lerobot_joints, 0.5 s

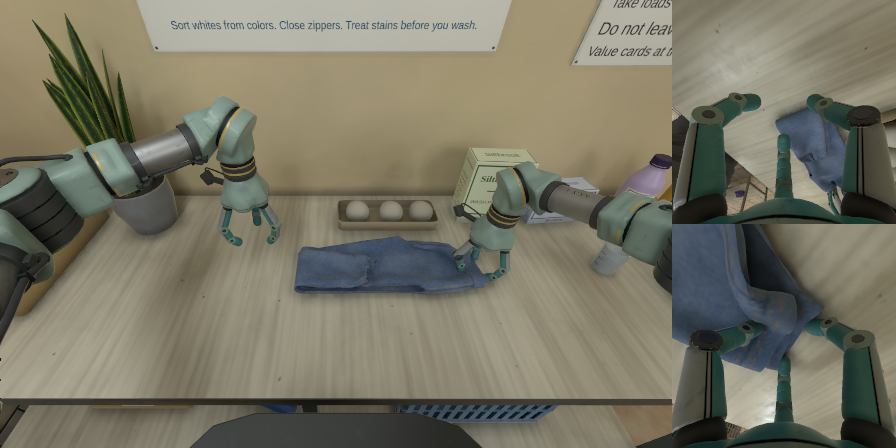R joints 82 42 -99 66 -112 87 -101, 591 -338 877, 0 6 -100, 16 -99 -5, 56, tips 0 -36 147, 32 18 147, -31 18 147. L joints 88 29 -85 79 -131 114 17, 581 173 999, 0 0 -100, 100 9 0, 60, tips 0 38 147, 33 -19 147, -33 -19 147. Torso joints 408. Base. Head 0 42. Camera 111 0 1449, 74 0 -67, 0 -100 0
{"right_j1.pos": 82.2, "right_j2.pos": 41.5, "right_j3.pos": -98.8, "right_j4.pos": 65.9, "right_j5.pos": -112.3, "right_j6.pos": 87.2, "right_j7.pos": -100.6, "right_grip.pos": 39, "right_thumb_x.pos": 0.0, "right_thumb_y.pos": -35.5, "right_thumb_z.pos": 146.6, "right_index_x.pos": 31.5, "right_index_y.pos": 18.3, "right_index_z.pos": 146.5, "right_middle_x.pos": -31.0, "right_middle_y.pos": 18.1, "right_middle_z.pos": 146.7, "left_j1.pos": 87.8, "left_j2.pos": 29.1, "left_j3.pos": -85.0, "left_j4.pos": 79.5, "left_j5.pos": -130.6, "left_j6.pos": 114.2, "left_j7.pos": 17.5, "left_grip.pos": 42, "left_thumb_x.pos": 0.0, "left_thumb_y.pos": 37.6, "left_thumb_z.pos": 146.7, "left_index_x.pos": 32.9, "left_index_y.pos": -19.0, "left_index_z.pos": 146.7, "left_middle_x.pos": -33.0, "left_middle_y.pos": -19.2, "left_middle_z.pos": 146.6, "t1.pos": 407.9, "forward.pos": 0.0, "left.pos": 0.0, "turn_left.pos": 0.0, "pan.pos": 0.1, "tilt.pos": 41.9}

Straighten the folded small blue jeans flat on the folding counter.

{"right_j1.pos": 82.1, "right_j2.pos": 41.1, "right_j3.pos": -98.8, "right_j4.pos": 67.0, "right_j5.pos": -112.8, "right_j6.pos": 87.1, "right_j7.pos": -99.0, "right_grip.pos": 28, "right_thumb_x.pos": 0.0, "right_thumb_y.pos": -27.1, "right_thumb_z.pos": 146.8, "right_index_x.pos": 24.4, "right_index_y.pos": 13.7, "right_index_z.pos": 146.6, "right_middle_x.pos": -22.5, "right_middle_y.pos": 13.2, "right_middle_z.pos": 146.8, "left_j1.pos": 87.9, "left_j2.pos": 29.0, "left_j3.pos": -85.0, "left_j4.pos": 79.4, "left_j5.pos": -130.6, "left_j6.pos": 114.2, "left_j7.pos": 17.4, "left_grip.pos": 42, "left_thumb_x.pos": 0.0, "left_thumb_y.pos": 37.3, "left_thumb_z.pos": 146.7, "left_index_x.pos": 32.7, "left_index_y.pos": -18.5, "left_index_z.pos": 146.7, "left_middle_x.pos": -32.7, "left_middle_y.pos": -19.0, "left_middle_z.pos": 146.6, "t1.pos": 407.8, "forward.pos": 0.0, "left.pos": 0.1, "turn_left.pos": 0.0, "pan.pos": 0.1, "tilt.pos": 41.9}
